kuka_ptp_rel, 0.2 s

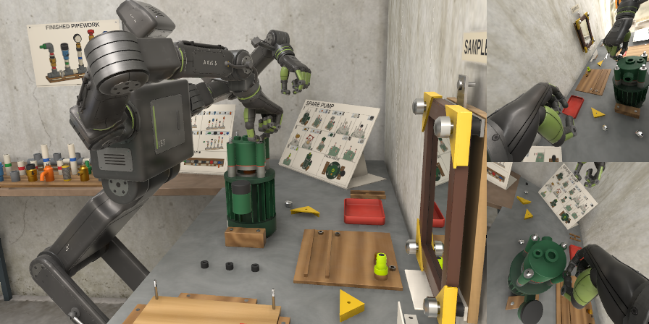R joints 125 40 -106 118 115 -47 2, 374 -27 258, -1 0 -100, 31 95 0, 1, tips 17 35 105, 18 58 108, 7 43 64, -9 41 57, -21 40 52. L joints 115 86 -80 114 119 -75 4, 371 297 337, 0 -26 -97, -82 55 -15, 8, tips 18 -30 106, 18 -64 108, 6 -44 74, -10 -40 66, -22 -39 60. Torso joints 325. Base. Camera 724 -1033 487, -36 90 -25, 93 36 -5

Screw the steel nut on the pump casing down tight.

R: PTP_REL {A1 7.71, A2 -1.99, A3 -6.48, A4 4.17, A5 -8.06, A6 3.61, A7 20.52}
R: GRIP(0.0)
R: SET_thumb({thumb_x 0.7, thumb_y 1.4, thumb_z 0.5})
R: SET_middle({middle_x 0.0, middle_y 1.0, middle_z -1.5})
R: SET_ring({ring_x -0.9, ring_y 0.7, ring_z -0.3})
L: GRIP(8.7)
